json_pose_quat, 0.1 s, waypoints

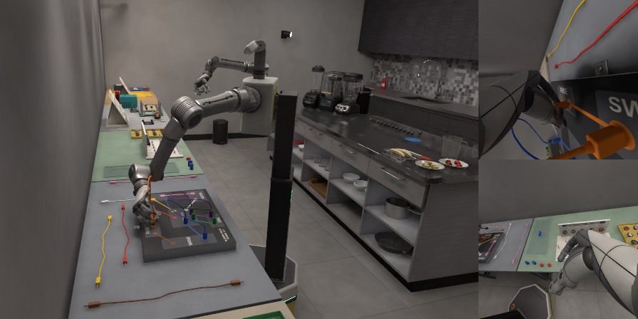R 466 -373 405, -42 54 -73, 91 29 -31, 14, tips 16 29 122, 18 72 124, 7 47 81, -11 43 71. L 338 740 58, -77 15 -62, -20 -98 1, 0, tips 18 -39 122, 19 -61 123, 7 -48 68, -11 -47 60. Base. Camera -198 1939 759, 16 -93 -32, -98 -19 4
{"right": {"position": [0.466, -0.373, 0.405], "rotation": [0.358, -0.590, -0.719, -0.079], "gripper": 0.014, "thumb": [0.016, 0.029, 0.122], "index": [0.018, 0.072, 0.124], "middle": [0.007, 0.047, 0.081], "ring": [-0.011, 0.043, 0.071]}, "left": {"position": [0.338, 0.740, 0.058], "rotation": [0.038, -0.896, 0.091, 0.433], "gripper": 0.000, "thumb": [0.018, -0.039, 0.122], "index": [0.019, -0.061, 0.123], "middle": [0.007, -0.048, 0.068], "ring": [-0.011, -0.047, 0.060]}, "base": [0.000, 0.000, 0.000]}

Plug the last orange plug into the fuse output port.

{"right": {"position": [0.466, -0.372, 0.405], "rotation": [0.358, -0.592, -0.718, -0.080], "index": [0.017, 0.073, 0.124], "ring": [-0.011, 0.044, 0.071]}, "left": {"position": [0.335, 0.739, 0.048], "rotation": [0.037, -0.896, 0.092, 0.433], "thumb": [0.022, -0.071, 0.104], "index": [0.026, -0.031, 0.100]}, "base": [0.000, -0.001, -0.001]}
